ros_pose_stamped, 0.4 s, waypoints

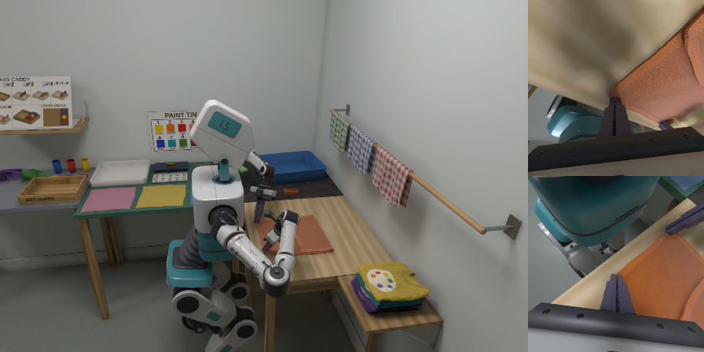R 240 -126 19, -27 43 -86, 76 64 8, 3. L 238 106 18, -28 -43 -86, 76 -65 8, 3. Base. Camera -34 -1416 1024, 18 88 -44, 98 -18 2
right_pose: {position: {x: 0.2400, y: -0.1260, z: 0.0185}, orientation: {x: -0.396, y: -0.880, z: -0.145, w: 0.220}}
right_gripper: {position: 0.0026}
left_pose: {position: {x: 0.2377, y: 0.1059, z: 0.0185}, orientation: {x: 0.880, y: 0.394, z: -0.221, w: 0.145}}
left_gripper: {position: 0.0025}
base: {forward: 0.0000, left: 0.0000, turn_left: 0.000}

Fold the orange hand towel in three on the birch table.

right_pose: {position: {x: 0.2425, y: -0.1252, z: 0.0155}, orientation: {x: -0.395, y: -0.880, z: -0.144, w: 0.220}}
right_gripper: {position: 0.0000}
left_pose: {position: {x: 0.2396, y: 0.1047, z: 0.0154}, orientation: {x: 0.882, y: 0.394, z: -0.218, w: 0.143}}
left_gripper: {position: 0.0003}
base: {forward: 0.0001, left: 0.0000, turn_left: 0.000}
